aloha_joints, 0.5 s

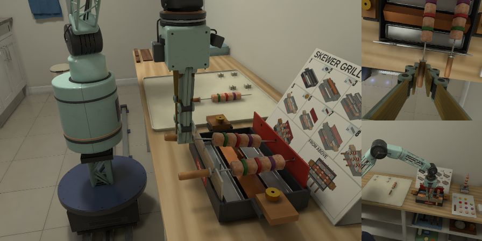R joints 71 40 82 -2 59 -69, 306 -829 152, -2 0 -100, -2 -100 0, 15. Torso joints 16. Base. Camera 186 -1410 482, 17 88 -45, 98 -21 -3
[1.241, 0.693, 1.422, -0.027, 1.032, -1.210, 0.09, 0.016, 0.000, 0.000, 0.000]

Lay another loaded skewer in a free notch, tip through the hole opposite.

[1.274, 0.702, 1.481, 0.124, 0.927, -1.330, 0.05, 0.016, 0.000, 0.000, 0.000]
